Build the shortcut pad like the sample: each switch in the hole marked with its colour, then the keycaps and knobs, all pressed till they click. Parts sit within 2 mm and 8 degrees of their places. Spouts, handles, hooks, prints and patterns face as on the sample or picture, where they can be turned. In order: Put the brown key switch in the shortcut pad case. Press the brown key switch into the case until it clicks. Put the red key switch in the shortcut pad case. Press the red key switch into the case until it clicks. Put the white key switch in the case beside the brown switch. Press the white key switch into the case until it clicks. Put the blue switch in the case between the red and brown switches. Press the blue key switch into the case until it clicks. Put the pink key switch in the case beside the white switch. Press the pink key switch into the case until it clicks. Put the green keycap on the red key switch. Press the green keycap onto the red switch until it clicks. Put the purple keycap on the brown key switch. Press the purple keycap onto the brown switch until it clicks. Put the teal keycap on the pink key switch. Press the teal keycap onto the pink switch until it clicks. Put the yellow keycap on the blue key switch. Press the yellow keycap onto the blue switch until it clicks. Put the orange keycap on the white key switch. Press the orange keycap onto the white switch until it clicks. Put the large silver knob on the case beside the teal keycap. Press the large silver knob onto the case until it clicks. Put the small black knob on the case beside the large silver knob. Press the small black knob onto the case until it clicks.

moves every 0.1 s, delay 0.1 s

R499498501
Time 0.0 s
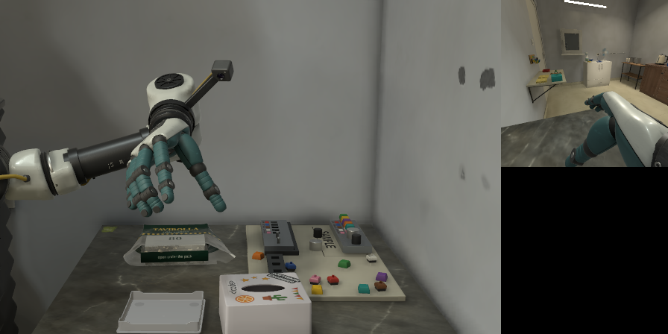C511 R482549443544573447448473419096t515488623i521606624m504606625r487607622l472604602e401548479

Rm500498500
Ri498500500m500481499r500489501l500498501
Ri496500500m500456485r500458494l502476507
Ri495500500m502446462r502437467l506446496
Rm502461457r503451448l507440468
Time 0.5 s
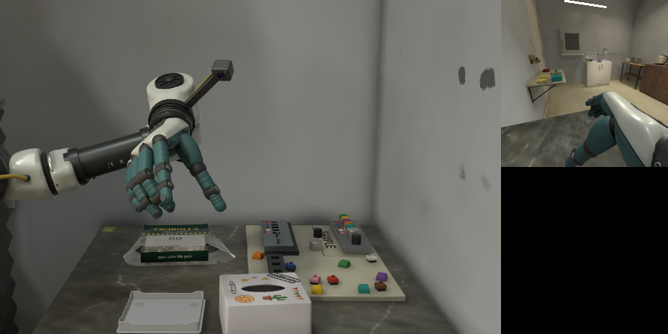C511 R482548443544573447448473419080t515488623i517606624m504560608r488560612l475575609e401548479

Ri498500500m502484470l505463455
Rl501490466
Rm500499494
Rm500500496r500500498l500502495
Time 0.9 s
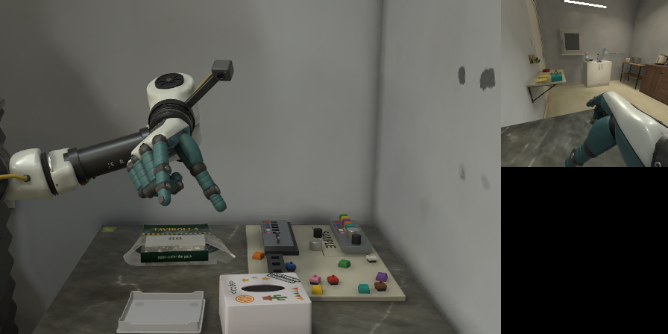C511 R482548443544573447448473419072t515488623i515605624m506544577r490539570l478538563e401548479

R499502501r500501496l501501497
R499509501r500501496e500510499
R499518501r500500498l500500499e500520499
R499524500r500500499e500527499
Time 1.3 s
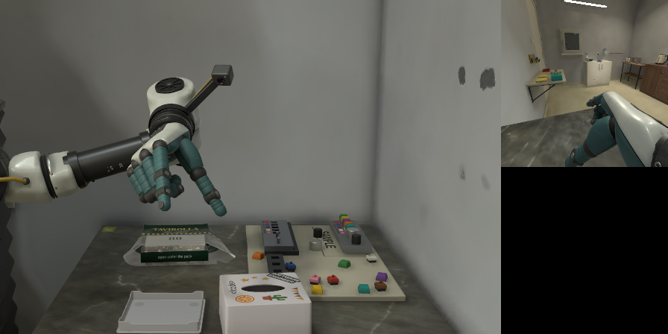C511 R482553443544573447448473419072t515488623i515606624m506544575r490540567l479539560e400552479

R499523500e501526499
R499519501e501524499
R499514501e503523500
hold
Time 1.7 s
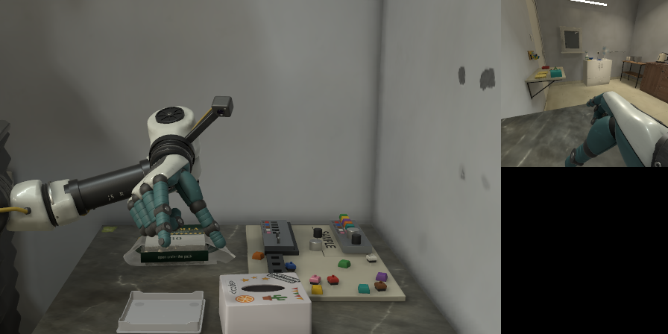C511 R482563443544573447448473419072t515488623i515606624m506544575r490540566l479539560e400562479

hold
hold
hold
hold
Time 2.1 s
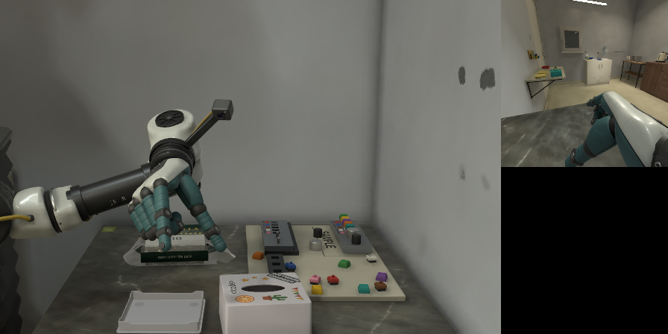C511 R482562443544573447448473419072t515488623i515606624m506544575r490540566l479539560e401563479

hold
B500500503
B500500511
R499498501 B500500524
B500500538
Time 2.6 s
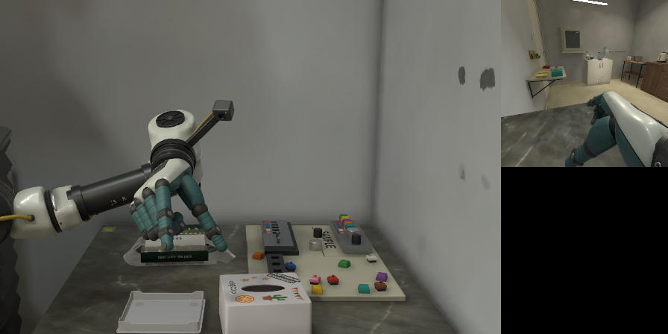C511 R484563445545573448450473418072t515488623i515606624m506544575r490540566l479539560e402563481

B500500551
B500500559
B500500567
B500500571
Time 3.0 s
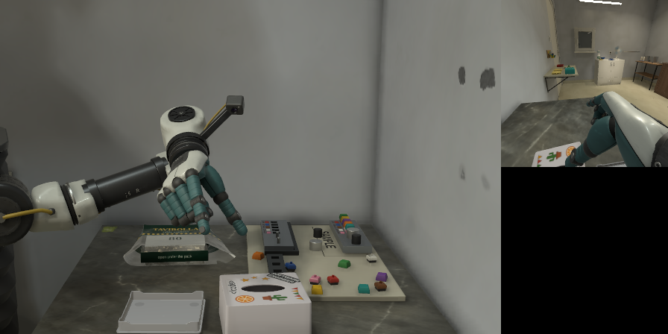C511 R494562467553573456464473411072t515488623i515606624m506544575r490540566l479539560e408563490

B500500572
B500500571
B500500567
B500500561
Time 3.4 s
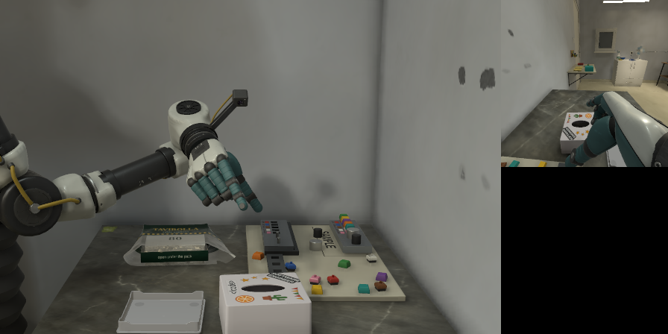C511 R501562499561573469484473405072t515488623i515606624m506544575r490540566l479539560e412563502

B500500553
B500500542
B500500530
B500500516
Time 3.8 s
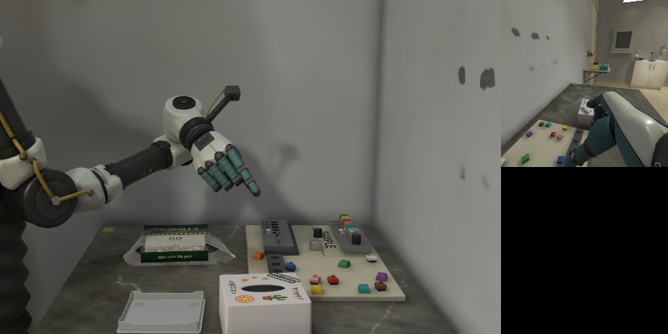C511 R502562521565573479499473404072t515488623i515606624m506544575r490540566l479539560e414563510

hold
hold
hold
hold
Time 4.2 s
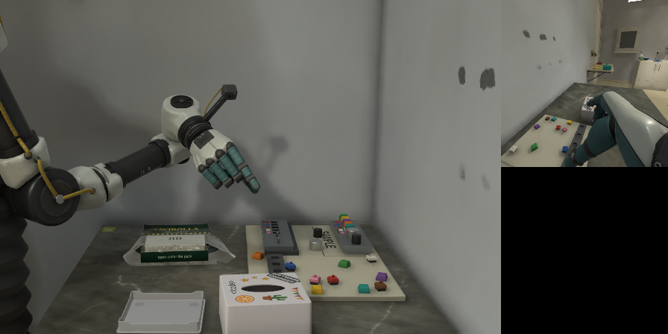C511 R502562524566573480501473404072t515488623i515606624m506544575r490540566l479539560e414563510

hold
R502499498t500511502i500489502
R506499496501500500500t500512501
R514501492503499500500t500513501i500486501
R521502488504498500500t500510500i500490500
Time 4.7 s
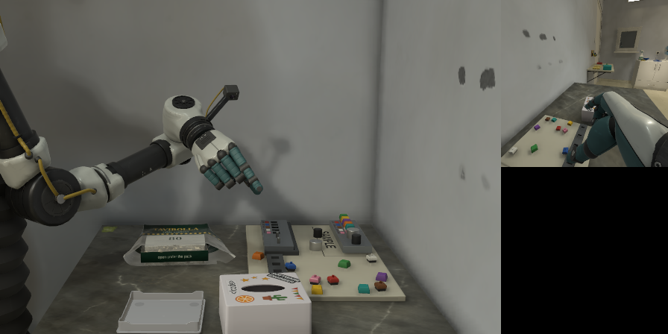C511 R504563522566573481501474404056t515499625i515595626m506544575r490540566l479539560e416563508

R530504482505498501500t500502500i500498500m500500499
R535506479507498501500t500507500i500494500m500500497r500500498l500500498
R539507478507498501500t500501500i500499500m500499500r499500500l501500500
R540508478507498501500t500505500i500495500m500499500r500500499l500500499
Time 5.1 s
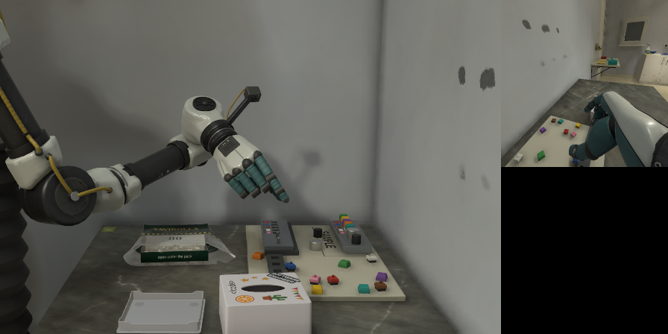C511 R518566515565575489504482402043t515506625i515586626m506544573r490540565l479539559e427560499

R539510478507497500500t500501500i500500499m500500501r500500501l500500501
R539512477508497500500t500505500i500496500m500500499r500500499l500500499
R535513479507498501500t500499500i500502500m500500501r500500501l500500501
R530513482506498501500m500500501
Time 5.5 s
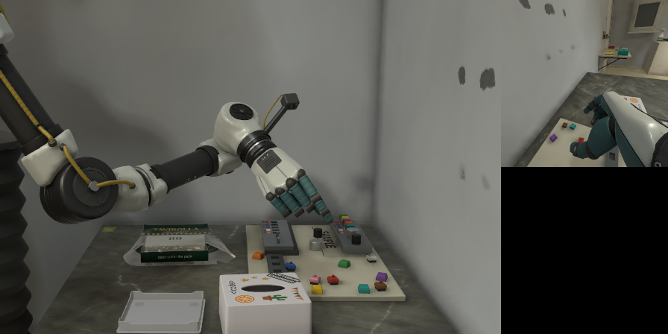C511 R535571506565576499507492401038t515510625i515583626m506543573r490540565l478539559e437556490

R523513486505498500500
R517512489504498500500
R510508494503499500500
R505504497
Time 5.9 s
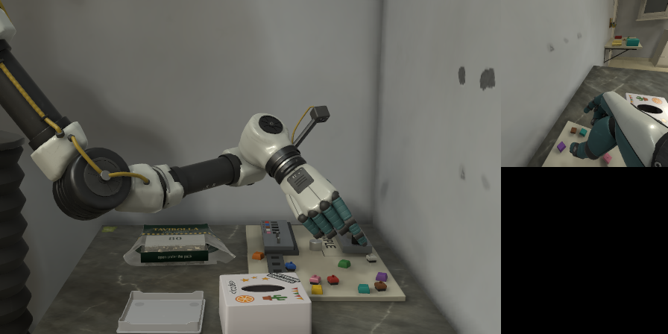C511 R544577501564577506510499401042t515508625i515586626m506543574r490540566l478539560e441553486

R501502499
hold
hold
hold
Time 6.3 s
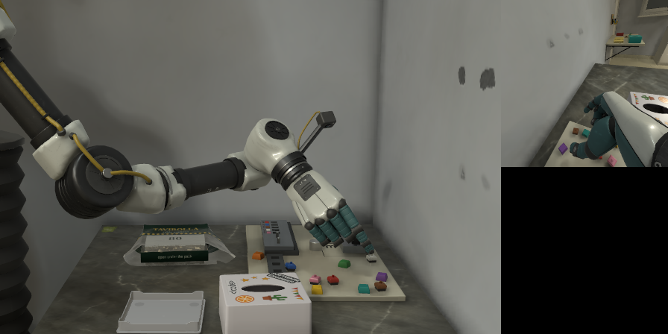C511 R545579500564576506510500400042t515507625i515586626m506543574r490540566l478539560e441553486

hold
hold
R498496500
R497496500
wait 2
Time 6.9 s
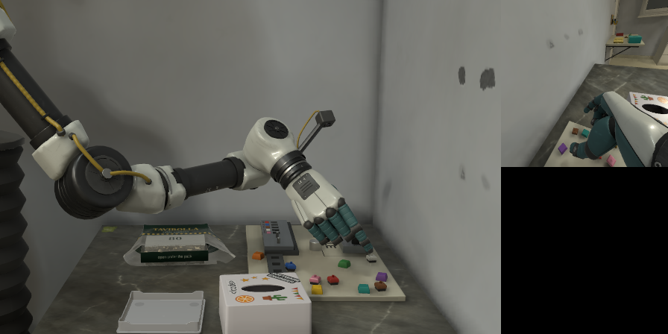C511 R545578500564576506510500400042t515507625i515586626m506543574r490540566l478539560e441553486

hold
R500499500t500508500i500492500
R501500499t500510500i500489500
R503502498500499501500t500510500i500489500
R504504497t500509500i500488500
R506506496500499502500t500509500i500494500
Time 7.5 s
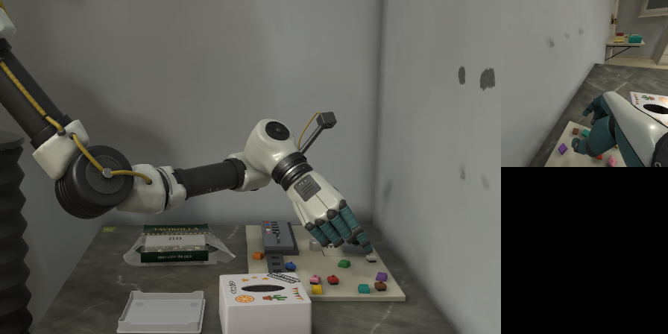C511 R546580500563577507511500401026t515518625i515574626m506543574r490540566l478539560e441552486

R507509496500498502500t500508500i500494500
R508511496500498502500t500503499i500494499m500500499r500500499l501500499
R507514496500498502500t500503500i500497500m500501500r500501500l501500500
R505513497500499502500r500501500
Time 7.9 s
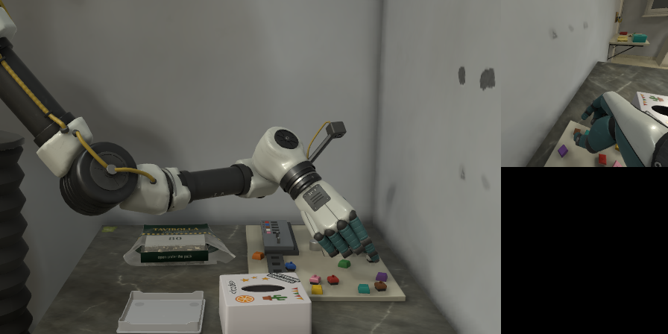C511 R550585498561579508513500401014t515526624i516566625m506543574r490540566l479539559e443551488

R503511498500499502500t500501500m500500501r500500501
R501508499r500499500
R500506499499499501500
R499504499
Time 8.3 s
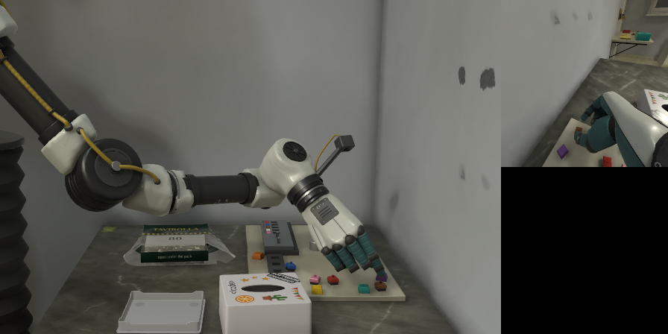C511 R551590497559580509514500401013t515527624i516566626m506544575r490540566l479539560e444550489

R499501499
R499500500
Rr500501500
R499498500
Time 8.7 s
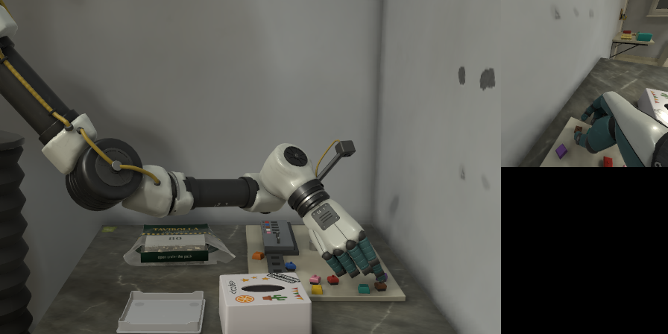C511 R551591497558581508515500401013t515527624i516566626m506543575r490540566l479539560e444550490

hold
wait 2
R501502500
R504506499
R505509500
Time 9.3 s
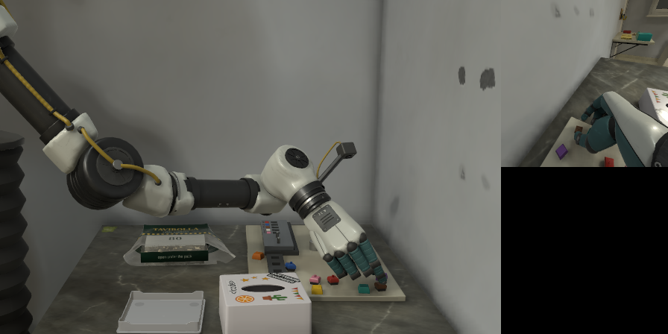C511 R552593497558581508515500401013t515527624i516566626m506543575r490540566l479539560e445550491

R504510500
R501509500
R499507500
R497507499
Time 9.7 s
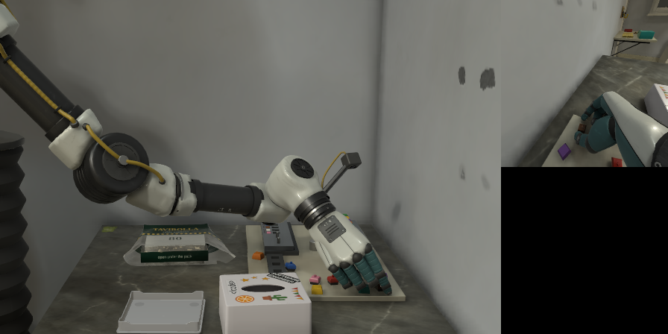C511 R554596497559581509515500401013t516527624i516566626m506543575r490540566l479539560e446549493

R497508499i499500499
R498508500
R498508500t498500500
hold
Rt499504499i500495499m500500499r500500499l500500499
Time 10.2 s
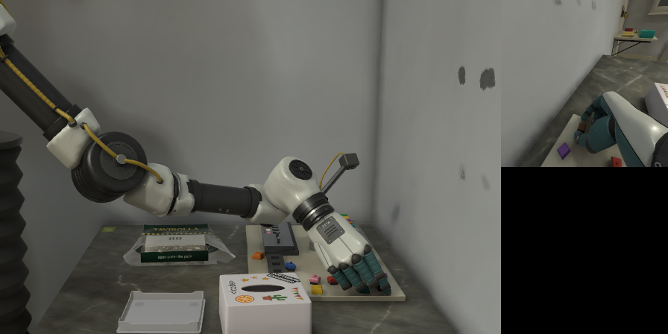C511 R554596497559580509515500401013t516528624i516567625m506544575r490540566l479539560e446549493

Rt499509498i500491498m500500497r500500497l500500497
R499505500t499508498
R500499500t499506499i500494499m500500497r500500497l501500497
R501496502t499501500m500500497r500500497
Ri500498500m500500497r500500497l500500498
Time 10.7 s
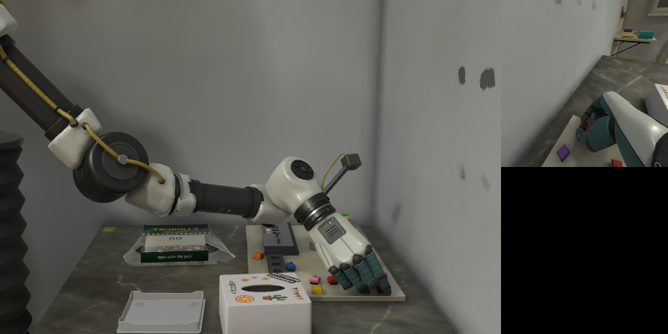C511 R554596497558581508515500401004t516534623i516562624m506544570r490540562l479539556e446548493

Rm500500497l500501498
Rt500499501i500501501r499501499l500501499
Rm500500501r499501500l500500501
Ri500499500r500501501
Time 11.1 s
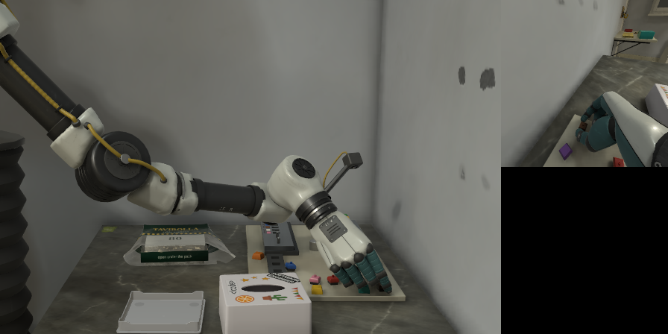C511 R554596497558581509515500401006t516532624i516563625m506544568r490541560l479540555e446548494

Rt500501500r500500501
Rt500503500i500496500m500500505r500499505l500499504
R498495500
R498490500500499500500t499499500i499500500
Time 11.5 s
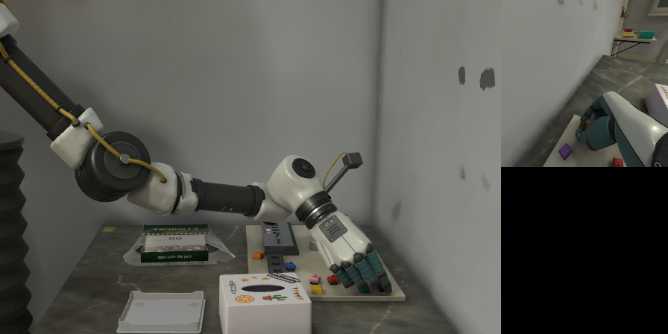C511 R554596497558581509515500401004t516533624i516561626m506543573r490540565l478539559e446548494

R497483503500497500500t500501499i500499499m500501500r500501500l501500500
R494476507500493500500t500502499m500500498r500501498l501501499
R490473515500489500500t500503500i500497500l500501498
R486476522500485500500m500500498r500500498
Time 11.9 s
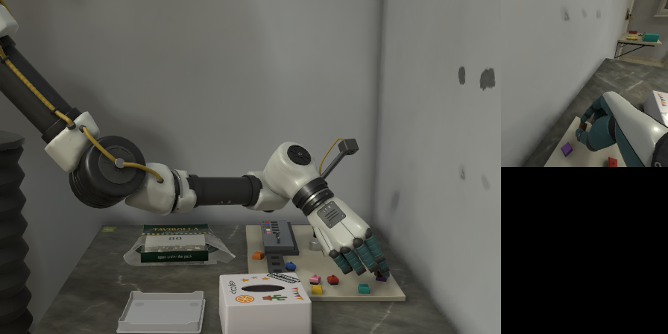C511 R553588501557581514524500403004t515533624i516561625m506544572r490541564l479540558e444550488

R483482529500482500500l500500499
R481487533500481500500t500504499i500497499m500500499
R480491535501481500500
R479493536500480500500
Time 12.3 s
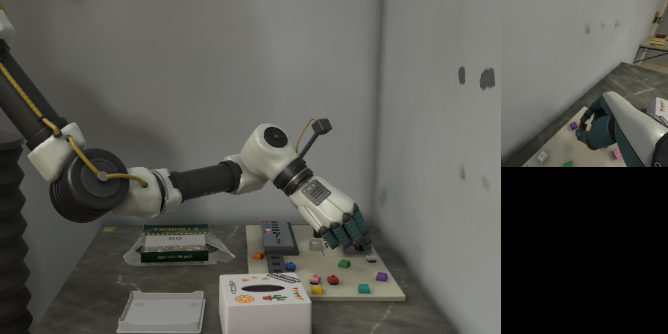C511 R545582514551581528548500412004t515533624i515560626m507544571r490541563l478540557e438555484

R479495537500480500500
R479496538500481500500
R479496538501481500500
R478497538501481500500
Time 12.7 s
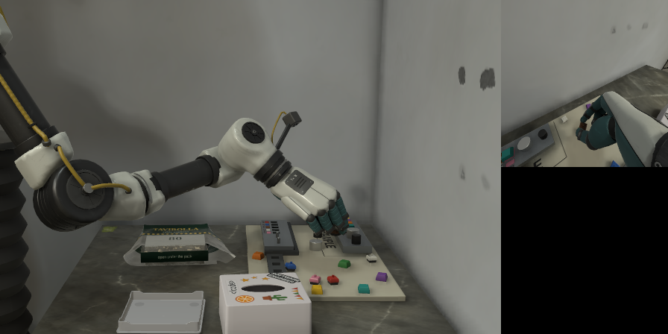C511 R537581530542581541570500429003t515534624i515560625m507544571r490541563l478540557e432558485

R478498538500481500500
R479498538500481500500
R479499539501480500500
R480499538501480499500
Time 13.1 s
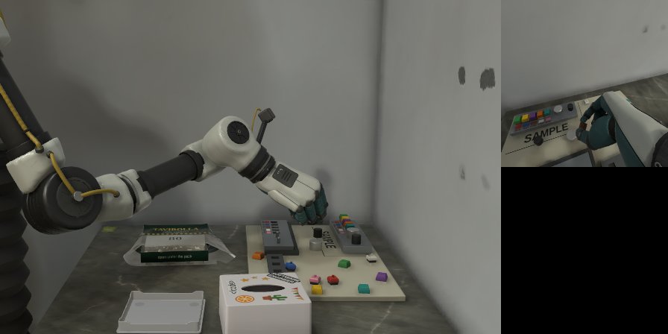C511 R528581547529581551587500451003t515534624i515560625m507544571r490541563l478540557e427561489

R481501536500481500500
R481502536500481500500
R482503534500482500500
R483505531500482500500
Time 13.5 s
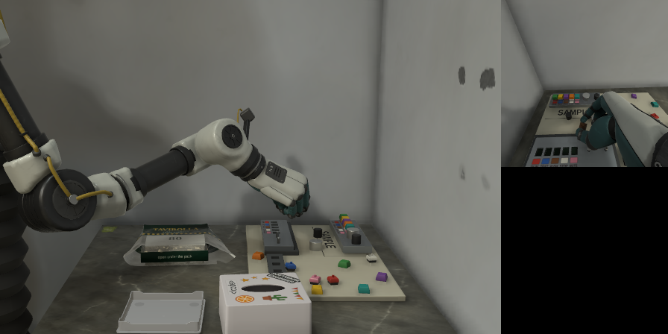C511 R520583562514581557597500476003t515534624i515560625m507544571r490541563l478540557e424562495

R486508526501484500500
R489511519501487500500
R493512511500491500500
R496510505500495500500
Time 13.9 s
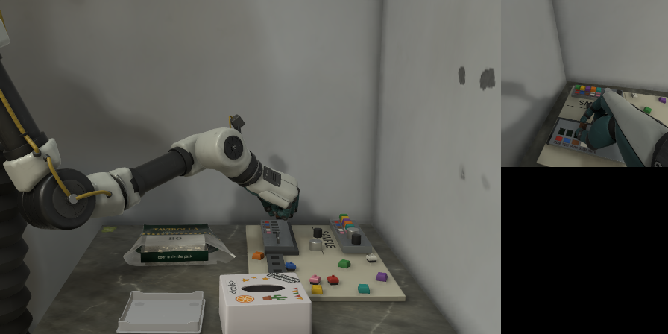C511 R515588571503581559600500495003t515534624i515560625m507544571r490541563l478540557e423562498

R498506501
R499502500500499500500
R499499500
hold
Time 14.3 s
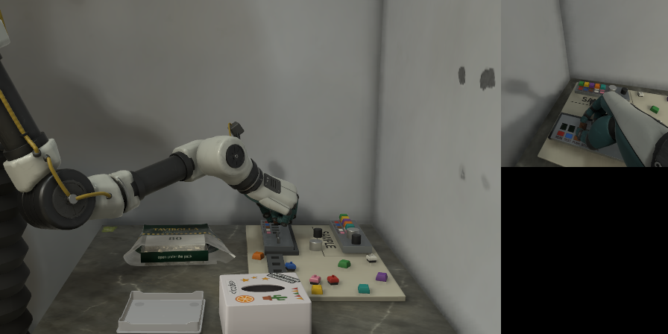C511 R515590571501581559600500497003t515534624i515560625m507544571r490541563l478540557e423562498

hold
R497499502500502500500
R495499505
R495501505500502500500
R497503502
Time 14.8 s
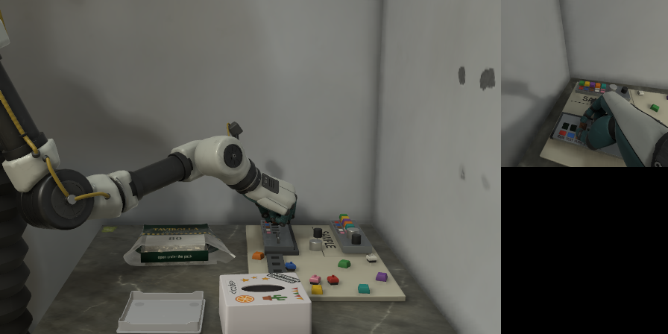C511 R514590572503581559600500495003t515534624i515560625m507544571r490541563l478540557e422563500

R499504500
R499503500
R499501500
Rt501502500
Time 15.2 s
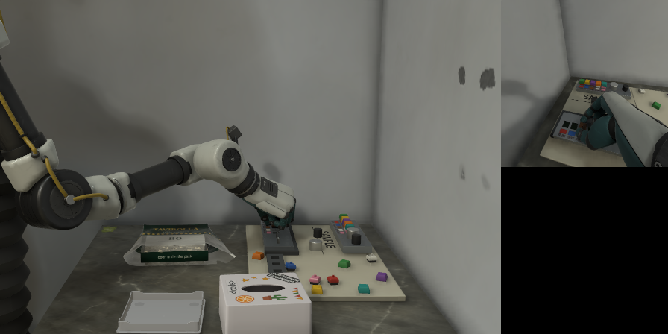C511 R514592573503581559600500495003t515534624i515560625m507544571r490541563l478540557e421563500

Rt500501500i500499500
Rt500499500i500501500
Rt500497500i500503500
Rt500496500i500504500
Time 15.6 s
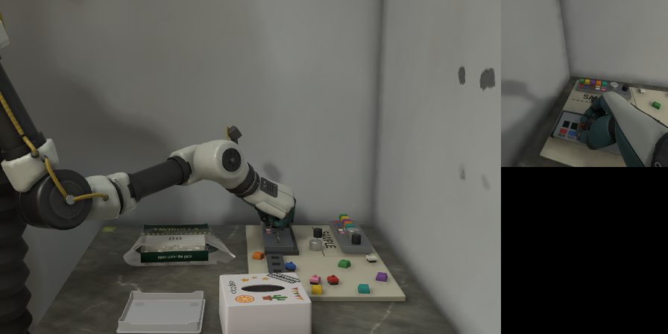C511 R514592572503581559600500495005t515532624i516562626m507544571r490541563l478540557e421563500

hold
hold
Rt499498500
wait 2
Rt499499500
hold
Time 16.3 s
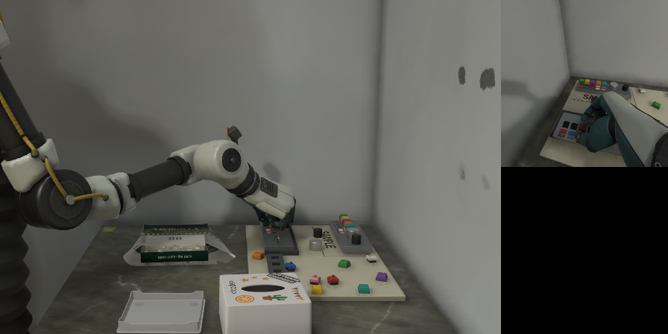C511 R514592572503581559600500495010t515529624i516564626m507544571r490541563l478540557e421563500

Rt498499500
hold
R499495500498500499500
R500489501494500500500
R502486502491500500500m500500501r500500501
R504488501488500500500t501500500m500500502r500500502l500500501
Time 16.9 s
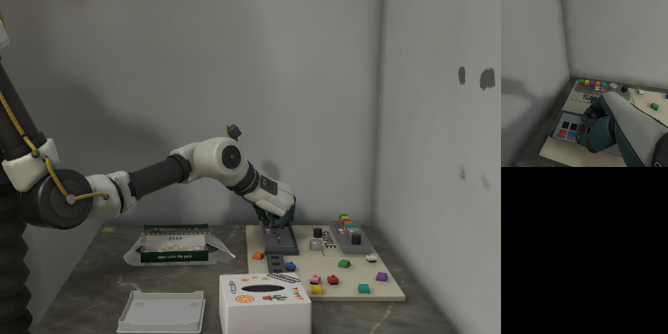C511 R514590572503584554600500495011t514528624i516565626m507544571r490541563l478540557e423562503

R506494500487500501500l500500502
R508497500488500501500m500500502r500500502
R506501500491500500500
R502504499
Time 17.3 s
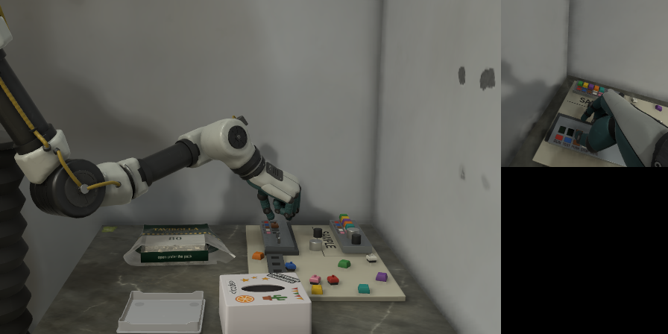C511 R518589572502592539600500495011t515528624i516565626m507544573r490541565l478540559e426559509

R499507499l501499501
R498508498
R497511498
R497514498
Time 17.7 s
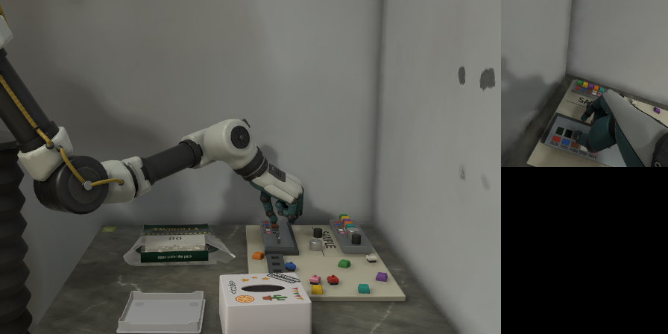C511 R518590571503593538600499495010t517529624i516565626m507544574r490541566l479539560e426559509

hold
R499509500t496499501
R500505501t495498501
R500501502t494498501
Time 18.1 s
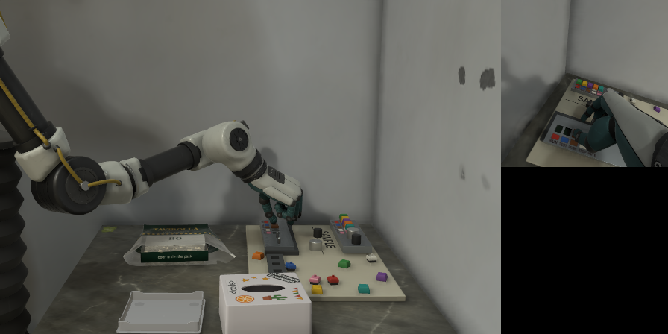C511 R518591571502592538600500495009t518530624i516565626m507544574r490541566l479539560e426559509

R499500502t494498501
Rt494499501
R498501500
hold
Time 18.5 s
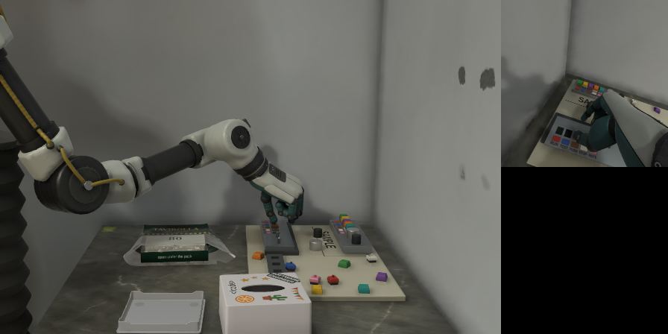C511 R518590572502593538600500495011t515529625i516565626m507544574r490541566l479539560e426559510

hold
R498497500t497497500i500502500
R498493500t497497499
R499489499500501500500
R500487497501503500500t502500500
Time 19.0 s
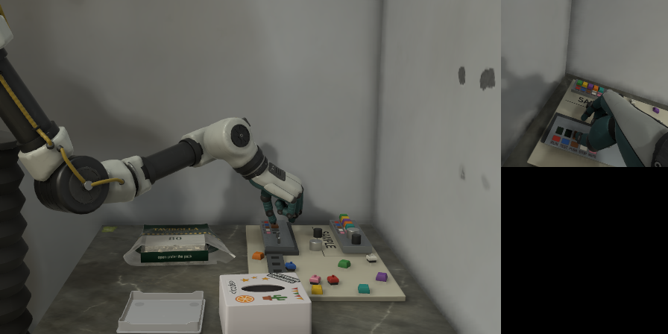C511 R518589572502593537600500494014t512526625i516566626m507544574r490541566l479539560e426559510

R500486491501507500500t503501500
R501487484501511499500
R503489476501515499500
R505492470501517500500
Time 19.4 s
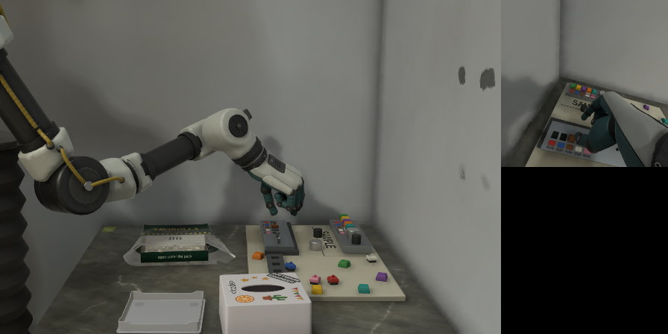C511 R519584567507592538598500483013t514527625i516567626m507544574r490541566l479539560e426559507

R505494466501519500500
R506495465501519499500
R506496463501519499500
R506497463501519499500
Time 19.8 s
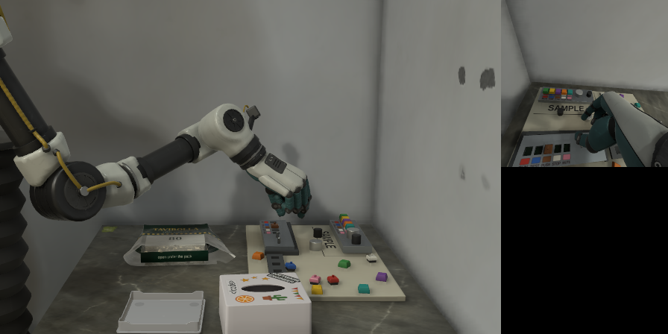C511 R522582553518591537590500457013t514527625i516567626m507544574r490541566l479539560e427560500

R506498462501519499500
R507499461501519499500
R507499461501519499500
R506499463501519499500
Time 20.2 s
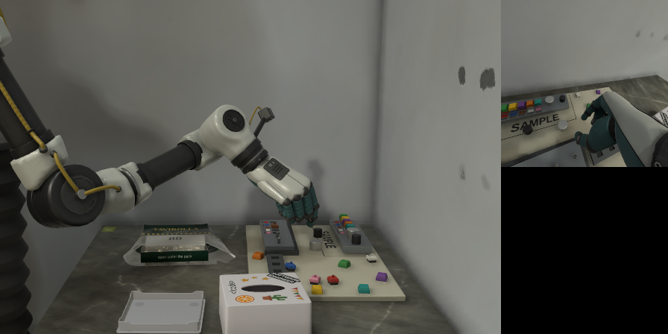C511 R525582536528590532575500434013t514527625i516567626m507544574r490541566l479539560e429560492

R506499463501519499500
R506500463501519499500
R506502463500519499500
R506502465500519499500
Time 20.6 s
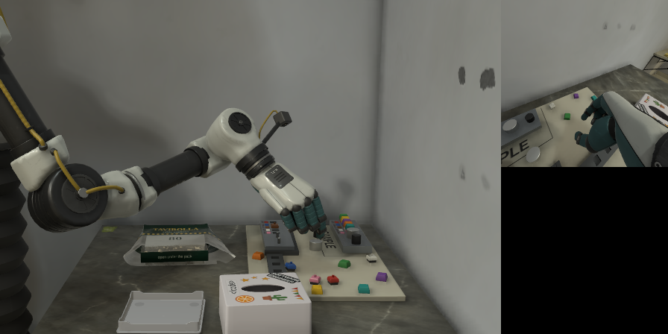C511 R529583521538589525555500416013t514527625i516567626m507544574r490541566l479539560e432559485

R506504468500518499500
R505506472501517499500
R504509478500515499500
R502511486500512499500
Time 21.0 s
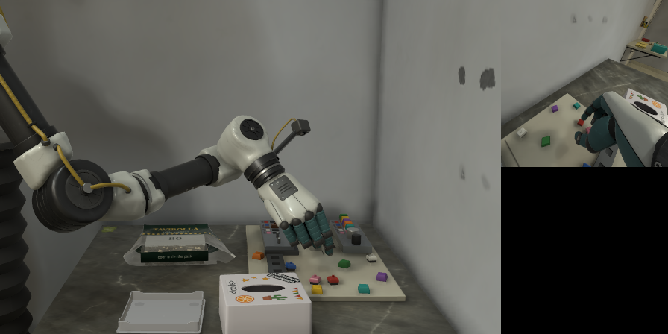C511 R532585507544589515532501405013t514527625i516567626m507544574r490541566l479539560e434557483

R500511493500507499500
R499508497500503499500
R499504499
R499501500500501500500
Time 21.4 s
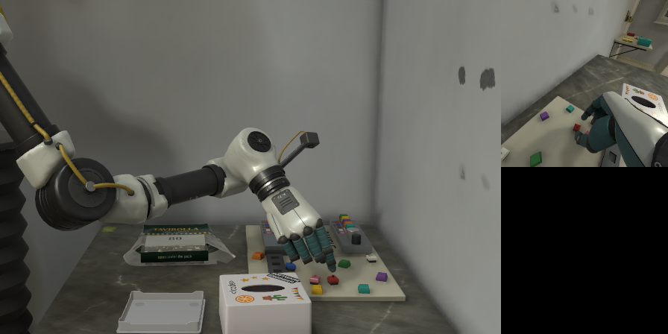C511 R532590504546588511523500403013t514527625i516567626m507544574r490541566l479539560e434557484

hold
hold
hold
R502501500
